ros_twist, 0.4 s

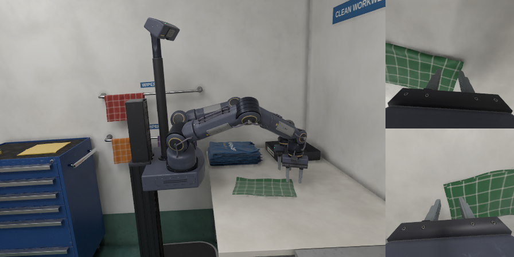R 593 -210 876, -1 6 -100, -93 37 3, 44. L 603 -68 880, -8 -11 -99, 99 -13 -7, 42. Base. Camera 110 -1346 1420, 1 98 -22, 100 -3 -7

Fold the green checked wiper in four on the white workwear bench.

right_twist: {linear: {x: -0.014, y: -0.027, z: -0.018}, angular: {x: 0.09, y: 0.05, z: 0.27}}
right_gripper: {position: 0.044}
left_twist: {linear: {x: 0.041, y: -0.052, z: -0.027}, angular: {x: 0.06, y: 0.00, z: -0.28}}
left_gripper: {position: 0.043}
cmd_vel: {linear: {x: 0.000, y: 0.000}, angular: {z: 0.000}}
